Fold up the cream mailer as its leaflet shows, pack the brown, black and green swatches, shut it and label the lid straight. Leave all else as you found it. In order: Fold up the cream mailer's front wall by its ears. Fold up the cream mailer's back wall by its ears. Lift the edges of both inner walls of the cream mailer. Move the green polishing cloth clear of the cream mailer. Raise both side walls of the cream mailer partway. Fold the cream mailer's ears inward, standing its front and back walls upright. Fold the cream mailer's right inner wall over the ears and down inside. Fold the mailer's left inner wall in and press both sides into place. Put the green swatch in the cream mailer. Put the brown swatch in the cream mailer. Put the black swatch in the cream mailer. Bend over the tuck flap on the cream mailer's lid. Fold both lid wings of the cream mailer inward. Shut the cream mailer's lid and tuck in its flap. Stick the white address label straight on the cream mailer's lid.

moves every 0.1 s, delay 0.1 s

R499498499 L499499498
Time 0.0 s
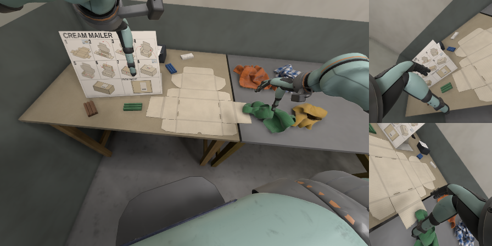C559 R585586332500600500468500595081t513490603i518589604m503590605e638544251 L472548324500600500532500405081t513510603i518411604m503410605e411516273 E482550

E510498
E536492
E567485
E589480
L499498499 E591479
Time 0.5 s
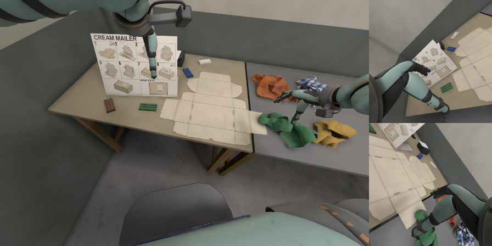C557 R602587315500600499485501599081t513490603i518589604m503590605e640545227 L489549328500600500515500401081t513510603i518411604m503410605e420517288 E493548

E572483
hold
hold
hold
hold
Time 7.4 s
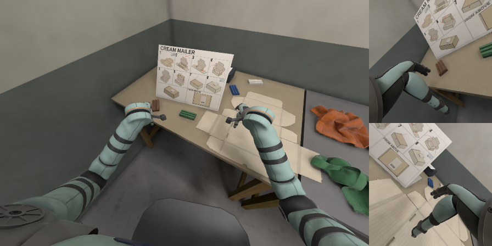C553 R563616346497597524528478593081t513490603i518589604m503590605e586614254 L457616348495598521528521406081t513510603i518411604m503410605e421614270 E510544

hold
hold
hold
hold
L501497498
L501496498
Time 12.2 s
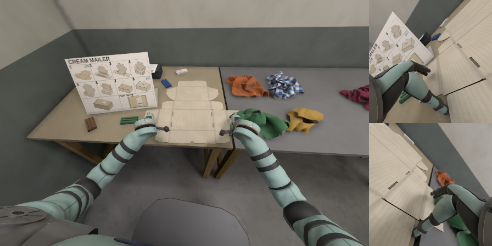C553 R560633346504597524519476595081t511489603i518589604m503590605e588616249 L458634347493598521529522407081t511510603i518411604m503410605e418616264 E510544

R496493499t504499500 L505493499500500499500t504501500
R497487499501499502500t506498500e502497504 L504487499500500497500t507502500
R495482500501499505500t508498500 L506482499500501495500t509503500
R492479500500499507500t509498500 L509479499500501494500t510503500
R488478499500495507500t512498500 L511478499500501492500t512504500e507500507
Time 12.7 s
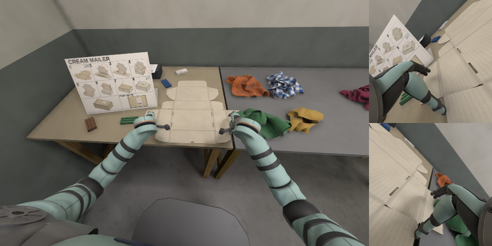C553 R558629346501597524519476595081t506490603i518589604m503590605e588615250 L460630347497598520528520406081t507509603i518411604m503410605e420616264 E510544

R485479500501492507500t514497500 L512480499500501491500t513504500e507500506
R487484500502492508500t515497500 L510486499500500491500t515505499e505500503
R493490500502491508500t516497500 L504492500500501490500t515505499e499500499
R508499499502490508500t516497500 L489500500500501490500t516505499e484498491
R522505499502491508500t514497499 L475506500500501490500t513504499
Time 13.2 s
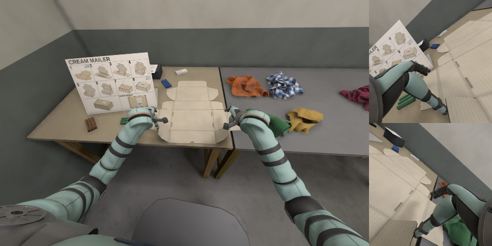C553 R553620346485596524507477597081t510490603i518589604m503590605e590613253 L464621348513597520528515405081t511510603i518411604m503410605e421616267 E510544

R520503498502495506500t507498499 L479504500501500493500t506502499
R510499498501498503500t494501500 L489500499501500497500t494498501
R503498499501499501500t490502501 Lt491497501
Lt492498501
hold
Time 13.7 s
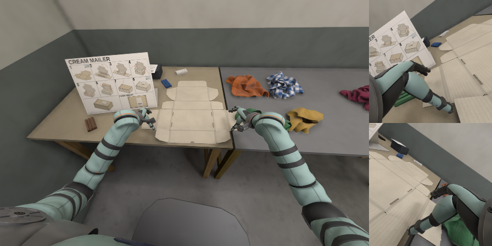C553 R559622346474594524500475597081t517489603i518589604m503590605e599611249 L457623348523595520528513405081t517512603i518411604m503410605e412614261 E510544

R500499499
Rt499500500
hold
R501499499
hold
hold
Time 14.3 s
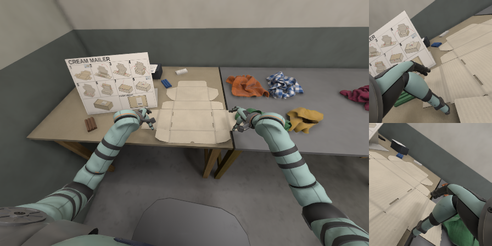C553 R560622346474594524500475597081t513489603i518589604m503590605e599611249 L457623348523595520528513405081t513511603i518411604m503410605e412614261 E510544

hold
R503518499500498503500 L497519500500501496500
R503534499501496506500 L496536500500501493500
R492524499501497504500 L507526499500501495500
R481507499 L519507498
R480492500 L520492498
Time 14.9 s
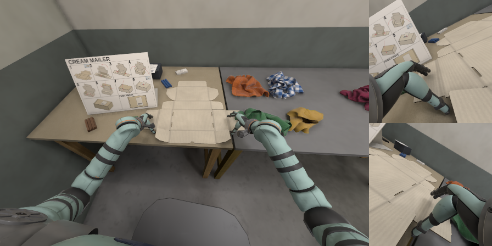C553 R559632346468592523497475597081t513489603i518589604m503590605e599613245 L457634348529594519528511405081t513511603i518411604m503410605e412616256 E510544

R482482500t501500500 L518482498
R477478500500500501500t506501501 L523477498
R471478500t510501501 L529478498t508501500
R467484501t510501501 L533484499t507501500e526504516
R465490501t508502501 L534490498t505501500e526503514
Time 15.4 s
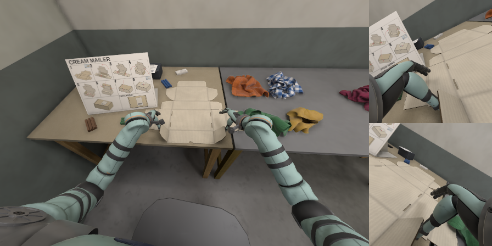C553 R547624346468592523496475597081t510489603i518589604m503590605e592613251 L469625348530594519527511404081t511510603i518411604m503410605e421618263 E510544

R466499500 L533499497e524503509
R469507499 L530507498
R475514499 L525514498
R481518500t501500500 L519518498t501500500
R488517500t499500500 L512517499t500500499
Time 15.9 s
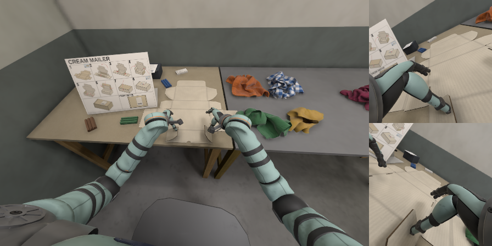C553 R530625346468592523497475597081t517490604i518589604m503590605e581616254 L486627347530594519527511404081t515511603i518411604m503410605e433619266 E510544

R494512499t499499500 L505511499t499500500
R501496499501500498500t498499500 L498495499500499502500t501500500
R510480499500502496500t497499499 L491481499500499504500
R521474498499506494500 L482473499501499507500t499500500e499496507
R531475498498510492500t497500499 L472473500501498510500t497499500e495495508
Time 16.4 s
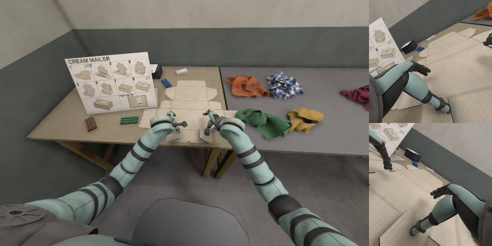C553 R528627346471593524497475597081t515490603i518589604m503590605e579616254 L488628347527594519528511405081t516511603i518411604m503410605e435620266 E510544

R538483498498513491500t499500500 L466482500501497512500e491496505
R541493500497513490500 L464491502500498513500t498500500e486496504
R534499511493507491500 L471498514495503510500e486490514
R526502525488500494500 L480501526491509506500
R522504531486496496500 L484502532489511503500
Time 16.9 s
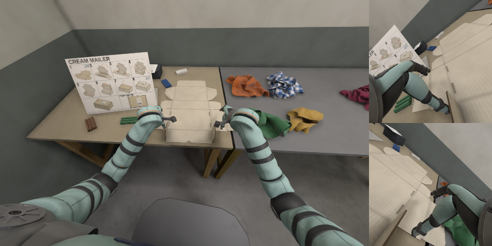C553 R548621349490597521512480597081t513490603i518589604m503590605e581614257 L470621350507598517526515404081t513511603i518411604m503410605e429617271 E510544

R521504530487496496500 L485503532488511503500
R520503529487496496500 L485503530489511503500
R519506527488496497500 L486505528490511503500
R516514520491498497500 L488513522492509503500
R511520513494499498500 L492520515495506502500
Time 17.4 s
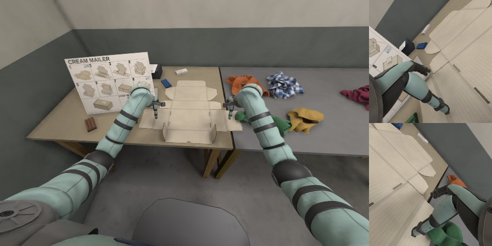C553 R559625365497600494503506600081t513490603i518589604m503590605e581598275 L461625366502600494504494400081t513511603i518411604m503410605e425605286 E510544

R505515507497499499500 L496515508497503501500
R502506502 L499506502
R501501499 L500501499
hold
hold
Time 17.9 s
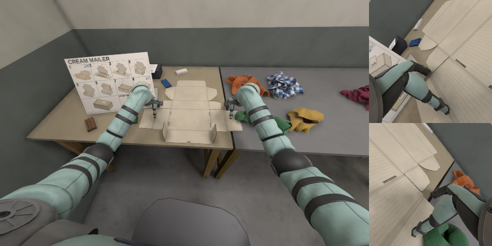C553 R562632369500599488502512599081t513490603i518589604m503590605e580594279 L459632371500599488498488401081t513511603i518411604m503410605e426602288 E510544

hold
R493500497500501500500 L495500499500501500500
R486502495500502500500 L490502498500502500500
R489503496 L492504498500502500500
R495504497 L497504499
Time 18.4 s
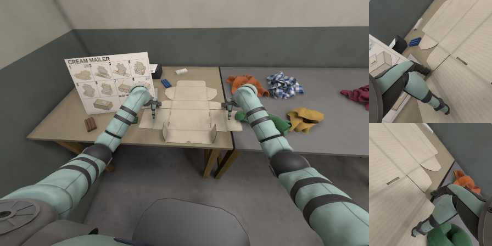C553 R559633368499599488504512599081t513490603i518589604m503590605e578595279 L456632371500599488497488401081t513511603i518411604m503410605e424602288 E510544

R498504497 L500503499
R499502495 L501502496
R499501487 L501500487
R500500477 L501500477500499500500
R500500474499499500500m500497501 L501500473
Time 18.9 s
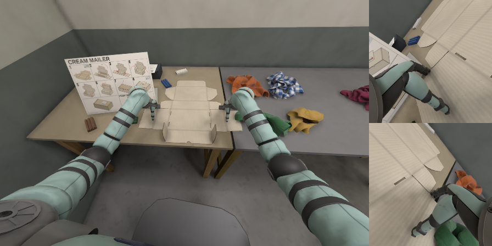C553 R558635365500599488504512599081t513490603i518589604m503592605e578598277 L456634369499599488496488401081t513511603i518410604m503409605e423604285 E510544

R501500474m500497501 L501499473m500502501
R501500475m500497501 L501499473m500503501
R501500475m500497501e508512484 L501500473
R501500475499499500500 L501500474499499500500
R502500475 L501500474
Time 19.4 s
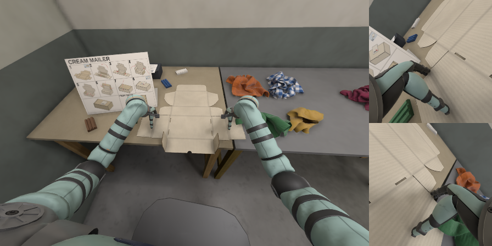C553 R558634352500599489503511599081t513490603i518590604m503591605e582607267 L457634355500599489497489401081t513511603i518410604m503409605e419610276 E510544

R502500475m500497500 L500500473
R501500477 L500500475i500501500m500504500
R500500485 L500499484
R501499495 L500498495
R503493501m500498501 L501492502499499500500m500502501
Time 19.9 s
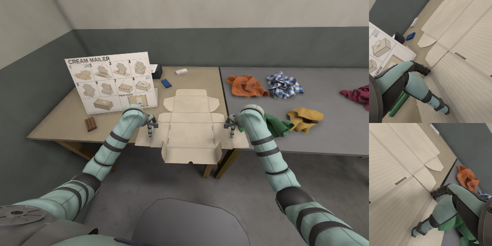C553 R559634341500599489502511599081t513490603i518590604m503589605e584612258 L457634343500599489498489401081t513511603i518411604m503411605e417614267 E510544

R504487505500500500500i500499500 L501486506500499500500m500500501
R504486514506503500500m500501500 L500487515505495501500m500498500
R504489522512508498500m500502500 L498491524510491501500
R503491527515510497500i500501500 L498493528512489501500
R503493528515509498500 L498493529513488502500e506495512
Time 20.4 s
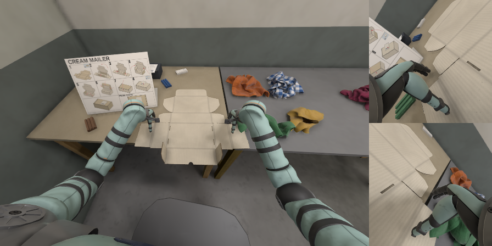C553 R560630347501600497508503600081t513490603i518588604m503588606e584610261 L456630349499600495505495400081t513511603i518411604m503411605e419612271 E510544

R503494528515509498500 L499493529513488502500e506494512
R503495528515509498500 L499495529513489502500
R502501526513508498500 L499502527511491501500
R502507523509506498500 L499508523508494501500
R502506514506503499500 L499506514505497501500
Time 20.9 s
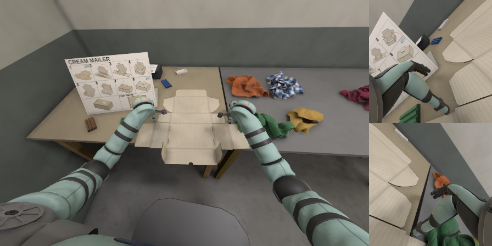C553 R562628364506597522525477594081t513490603i518589604m503589606e582608265 L455629367495599516526517405081t513511603i518411604m503411605e423610278 E510544

R501502506 L499502506
L500499501501499500500
hold
hold
R500499499500501500500 L500499499
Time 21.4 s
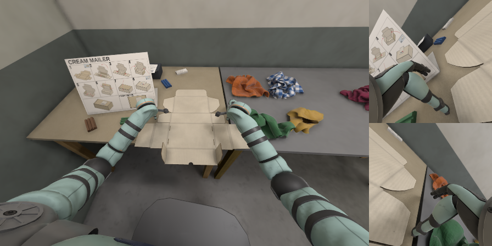C553 R562630369507596527527472592081t513490603i518589604m503589606e581607267 L455631371493598520529522407081t513511603i518411604m503411605e424610279 E510544

hold
hold
R500498497 L500498496
R500499496 L500499495
R500503497 L501503496
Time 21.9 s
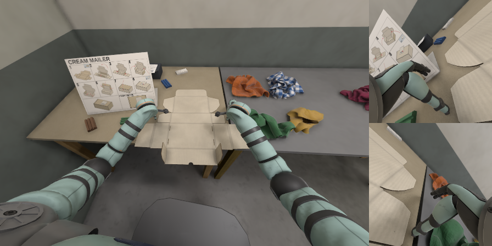C553 R562631368507596527528472592081t513490603i518589604m503589606e581607267 L455631371493598521529522407081t513511603i518411604m503411605e424610278 E510544

R500506498 L501506498
R498505499 L502505499
R497502499 L503502499
R496500499 L505500499
R494500499 L506499498
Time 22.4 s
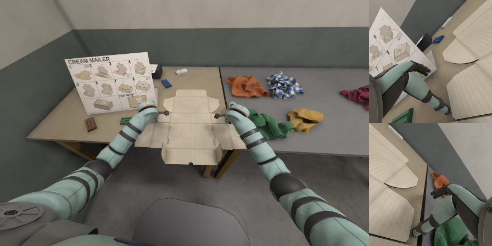C553 R562633368508596527528472592081t512490603i518589604m503589606e580608266 L455634370493598521529522407081t513511603i518411604m503411605e424611278 E510544

R494500499 L506499499
R494499500501499500500t502499500 L505498499
R496494500501499501500 L504493499500500499500t504500500
R497488499501500502500t507498500 L504487499500500498500
R495482499500499504500t508498500 L506482499501500496500t507502500
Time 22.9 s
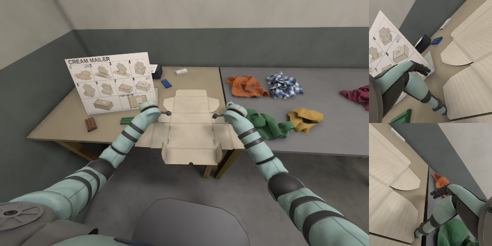C553 R559632368507596527527472592081t508491603i518589604m503589606e579608266 L458633370494598520529521407081t508509603i518411604m503411605e426611278 E510544

R492478499500498506500t509498499e502495506 L508479499500501493500t509503500e501497506
R488478500501495507500t511497499 L512478499500505492500t511504500e499495507
R485480501501491507500 L515479500500508493500t513505499e498495506
R486484501501490507500 L513484500501509492500t515506499
R493490500501490507500t514497499 L507491500501509492500t515506499
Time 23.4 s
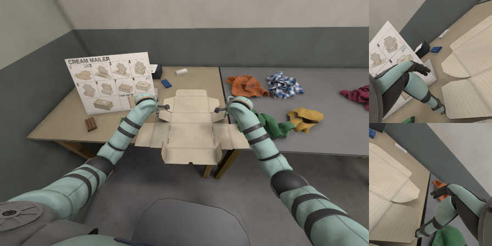C553 R554622368495596527521474594081t507491602i518589604m503589606e581605268 L463623370505598520523519405081t507507604i518411604m503411605e425609281 E510544

R509498499502489507500t508499499 L492500500501510492500t514506498
R522504499502489507500t509499499 L479505500501510492500t512505498
R519502499502493505500t503500500 L481502500501506494500t504502499
R511500498501497503500t498500501 L490499499501502497500t495498501
Rt495501502 Lt491497501
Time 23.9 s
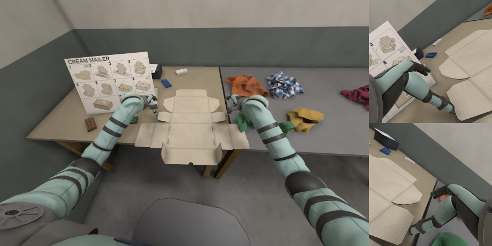C553 R558621369479594527506474596081t520489602i518589604m503589606e591603266 L458622370522596519509518402081t522514602i518411604m503411605e415606277 E510544

Rt495501501 Lt493497501
Lt496498500
Rt497500500
Lt499500500
hold
hold
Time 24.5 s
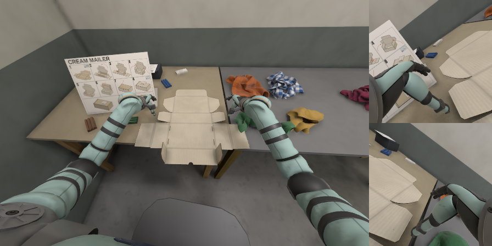C553 R559622368478594527505474596081t513489603i518589604m503589606e592603266 L458622370523595520509518402081t513511603i518411604m503411605e414606277 E510544

hold
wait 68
R502518499501497503500 L498518499501503497500
R503534499502495506500 L498535500501505494500
R493525499501496504500 L508525500501503495500
R482507499 L519507499
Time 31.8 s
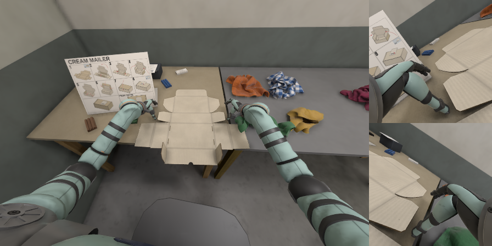C553 R559631368472592527502473596081t513489603i518589604m503589606e592604264 L458632371529594519506518402081t513511603i518411604m503411605e413608274 E510544

R480491499 L521492498
R482481499 L518481498
R478477500t504500500 L523477498500500500500t506500501
R473478501t505500500 L529478498t508500501
R469483501t504500500 L533483498t508500501
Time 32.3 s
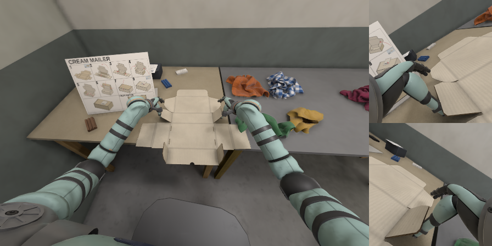C553 R548624369471592526501473596081t511490603i518589604m503589606e587605267 L469625371530594519504519402081t509511603i518411604m503411605e419609277 E510544

R467490500t503500500 L534489498t507499501
R467498500 L534499497
R469507499t503500500e485498506 L531508498
R475514499e493497506 L525514498
R482518500e496497505 L519518498t501499500
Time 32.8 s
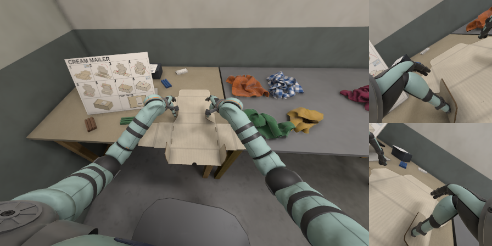C553 R530624369472592527501473596081t514490603i518589604m503589606e577605270 L487625370529594519505519402081t516511603i518411604m503411605e431610281 E510544

R488517500e496499503 L513517499t500499500
R495511499e497499501 L506511499t499499500
R502495498500501499500 L498496498500500502500t498499500
R509483498500502496500 L490480499500499504500t499499500
R521475499500507494500t499501499 L479473500500494506500t499500500
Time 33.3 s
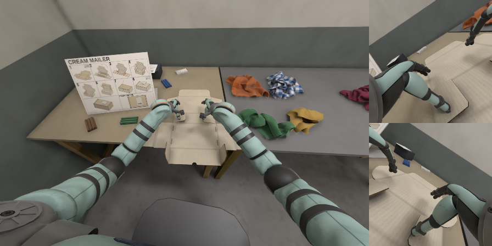C553 R527628369473593526502473596081t515490603i518589604m503589606e576604271 L490629370527594519505519402081t515510603i518411604m503411605e435611281 E510544

R530475498498511493500 L469474500499489508500e496495506
R530483497498511494500t498500500 L462482500498486510500t498501500
R526492498499510495500t500499501 L460491500499486510500
R524497498499509495500t501499501 L474496499500491507500
R522498496499508495500t499509502i500497501m500498500 L489498497t500496501i500506501m500503500
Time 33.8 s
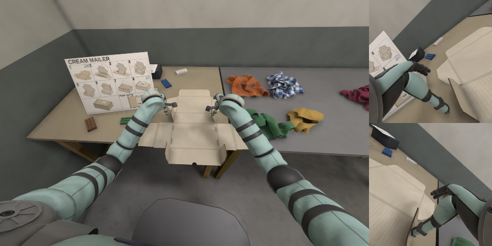C553 R542620369488595528516475595081t514489603i518589604m503589606e578604271 L472621370509597521522519404081t513510603i518411604m503411605e433610282 E510544

R520499484497508498500t499515501i500492501m500492499 L485501485499497500500t500490501i500513501m500508500
R518500472494508501500t499515501i500489501m500489500 L474502472498495498500t500488501i500515501m500512500
R516500466493507502500t500511500i500488500m500489500e504513483 L469502466498493498500t500487500i500513500m500512500e484513472
R516501465493507502500t500511500i500489500m500488500e504513482 L468502465498493498500t500489500i500513500m500512500e484512470
R517502466493507502500t500513500i500489500m500488500 L469503465498493498500t500488500i500512500m500512500e485511469
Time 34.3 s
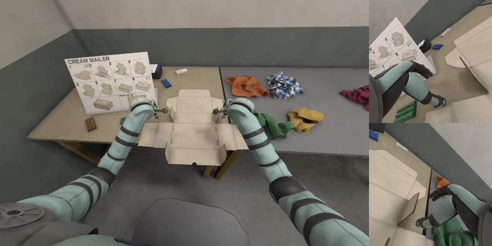C553 R552621357493598520530483594058t513506605i518576605m504577605e580609265 L460622358509598520531516406058t513496605i518429605m503424605e428615273 E510544

R517502466493507502500t500507500i500488500m500488500 L469503466498493498500t500487500i500511500m500512500
R517502466493508502500t500505500i500488500m500488500 L468503466498493498500t500489500i500505500m500512500
R516502466492508502500t500503500i500495500m500495500e500509483 L468504466498493499500t500498500m500501500
R516503467492507502500t500503500i500496500m500495500e507506484 L468504466498493499500t501488498i500510498m500504499
R515507468493506502500t500504500e504508482 L470507467498494498500t500498500i500501500m500503500
